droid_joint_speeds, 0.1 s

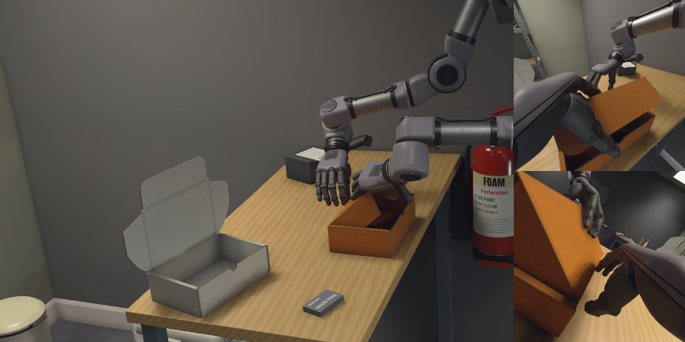R joints 17 -8 62 52 -83 -88, 433 -13 917, -12 38 -92, 12 92 37, 61, tips 15 9 125, 24 84 126, 5 85 125, -14 85 122, -36 85 109. L joints -22 -2 114 50 -64 -29, 318 88 981, -9 -57 -81, -90 40 -19, 96, tips 15 12 123, 26 -103 125, 5 -107 125, -16 -108 121, -40 -102 103. Torso joints 689. Base. Camera 173 1775 1665, 24 -91 -34, -97 -22 -11

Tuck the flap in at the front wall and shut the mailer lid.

[0.00, 0.00, 0.00, 0.00, 0.00, 0.00, 0.37, 0.000, 0.000, 0.000, 0.000, 0.008, -0.012, 0.000, 0.000, 0.000, 0.000, 0.000, 0.000, 0.000, 0.000, 0.000, 0.02, 0.14, -0.10, 0.31, 0.14, -0.26, 0.12, 0.001, 0.012, -0.008, -0.001, 0.033, -0.006, 0.000, 0.000, 0.000, 0.000, 0.000, 0.000, 0.001, 0.023, 0.012, 0.000, 0.000, 0.000, 0.00]
